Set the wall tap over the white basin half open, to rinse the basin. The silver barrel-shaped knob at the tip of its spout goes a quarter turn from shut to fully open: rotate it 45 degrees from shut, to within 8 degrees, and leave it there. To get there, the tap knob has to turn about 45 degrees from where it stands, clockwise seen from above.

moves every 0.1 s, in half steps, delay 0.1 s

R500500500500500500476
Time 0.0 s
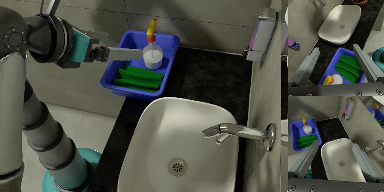C551 R479588353551563559576499435080e428605284 L458617454542559431409529470080e371609499

R513514493501506504500
R533534483502514510500
R550552476503522516500
R561566469504528518500
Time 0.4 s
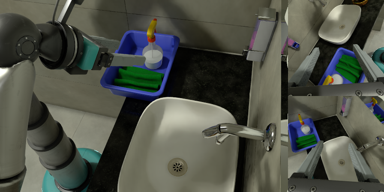C551 R483593351552565556571503430056e426606284 L458617454542559431409529470080e371609499

R565574469504530520500
R563574469506530519500
R562576471506532519500
R562580473504532520500e499488496
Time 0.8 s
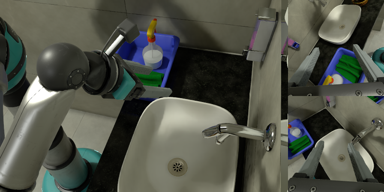C551 R497609344553571547553515417056e423608283 L458617454542559431409529470080e371609499

R560580476504532520500e507480496
R557580479504532520500
R556580483504532520500e527488505
R553578488504530520500e536488509
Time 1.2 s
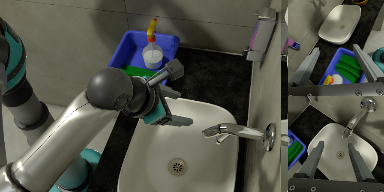C551 R509627339551578536529524407056e425605283 L458617454542559431409529470080e371609499

R546572493504528518500
R538564498503526516500
R525544501502518510500
hold
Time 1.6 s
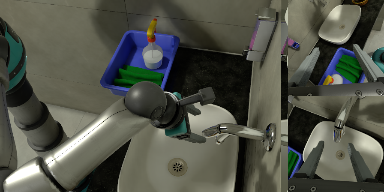C551 R519642338547584528507529404056e433601285 L458617454542559431409529470080e371609499

R500502502
R498498500502500500500
R500500500
R502500500500500500500
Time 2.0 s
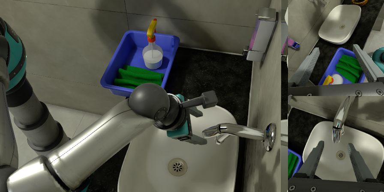C551 R519643338547584528505530405056e434600285 L458617454542559431409529470080e371609499

R512516508
R526542517
R533556520
R530554518
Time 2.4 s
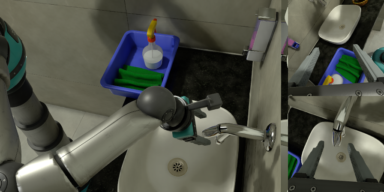C551 R523649340547584528505529404056e437597286 L458617454542559431409529470080e371609499

R523540514
R516528507
R509514504
R502506502
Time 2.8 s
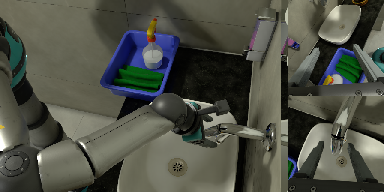C551 R527657342547584528505529404056e444591289 L458617454542559431409529470080e371609499

hold
hold
R500500500500500500460
R500500500500500500460
R500500500500500500460
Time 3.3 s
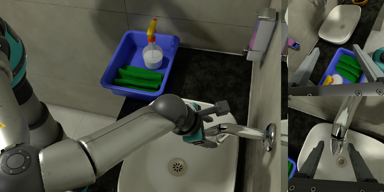C551 R527657342547584528505529404052e444591289 L458617454542559431409529470080e371609499

R500498500500500500460
R500498500500500500466
hold
hold
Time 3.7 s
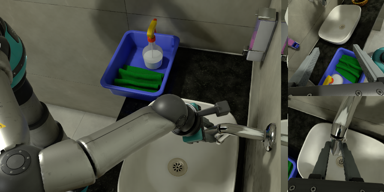C551 R527657342547584528505529404025e444591289 L458617454542559431409529470080e371609499

R500500502495506503500
R500500500487514505500
R500500500481520506500
R500500500477526507500
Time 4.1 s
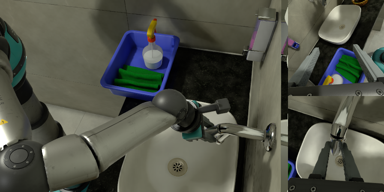C551 R527657342547586522499525403025e447588291 L458617454542559431409529470080e371609499

R498502500475528507500e550442545
R498502500475528507500
R498502500475528507500
R496504503475528509500
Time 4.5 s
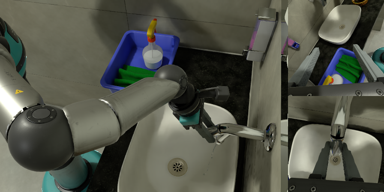C551 R527657341544590496479506403025e457577300 L458617454542559431409529470080e371609499

R496504503475526509500e549456580
R496504503475526509500
R495504503475526509500
R495506503479524508500
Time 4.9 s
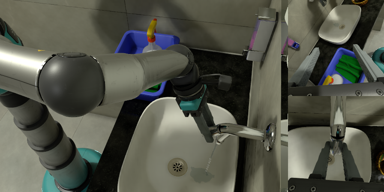C551 R527657340536588470459486410025e467569316 L457617454542559431409529470080e371610499

R495506505487514507500
R495506507495506503500
hold
R497506507
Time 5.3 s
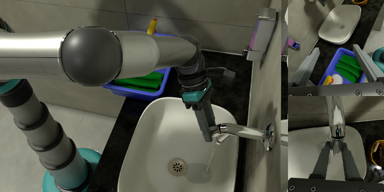C551 R527656339528585456448475418025e471568326 L458617454542559431409529470080e371610499

R497506507502498502531
hold
hold
hold
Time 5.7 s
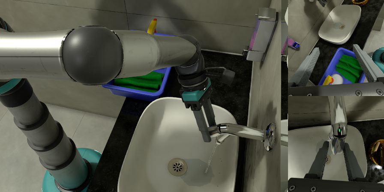C551 R527657340528586457449476418038e471568326 L458617454542559431409529470080e371610499

hold
hold
hold
R493484507
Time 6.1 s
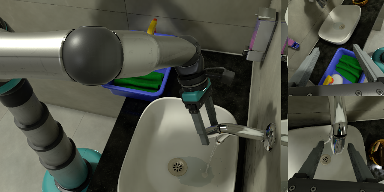C551 R527657340528586457449475418056e471568326 L458617454542559431409529470080e371610499

R485460519
R480436531502496500500
R472420536504492499500
R467414531510490498500
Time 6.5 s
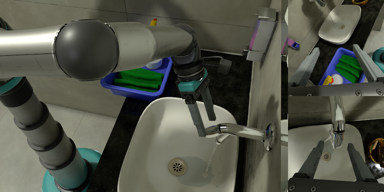C551 R524649344529586458450476417056e470563325 L458617454542559431409529470080e371610499

R464412523513486495500
R472434514509488496500
R487470507
R498498502500500502500
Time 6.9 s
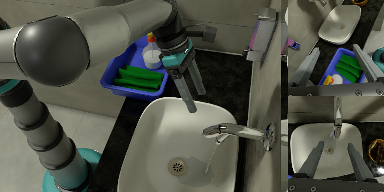C551 R517632350535588468457484411056e462556316 L457616454542559431409529470080e371610499

hold
hold
hold
hold
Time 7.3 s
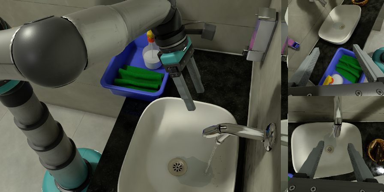C551 R517631350534588468457484411056e462556316 L458617454542559431409529470080e371610499

hold
hold
hold
hold
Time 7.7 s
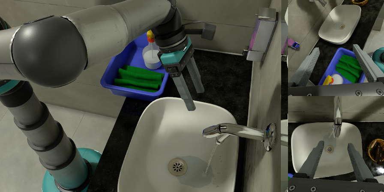C551 R517631350534588468457484411056e462556316 L458617454542559431409529470080e371610499

hold
hold
hold
hold
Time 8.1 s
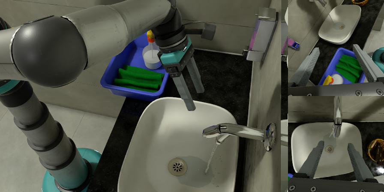C551 R517631350534588468457484411056e462556316 L458617454542559431409529470080e371610499

hold
hold
hold
hold
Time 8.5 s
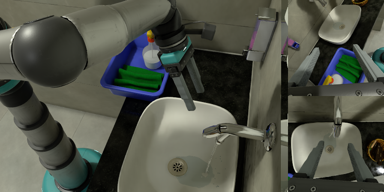C551 R517631350534588468457484411056e462556316 L458617454542559431409529470080e371610499

hold
hold
hold
hold
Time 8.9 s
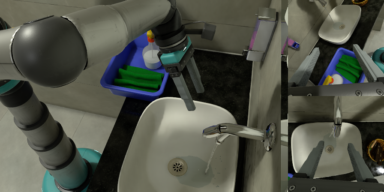C551 R517631350534588468457484411056e462556316 L458617454542559431409529470080e371610499

done
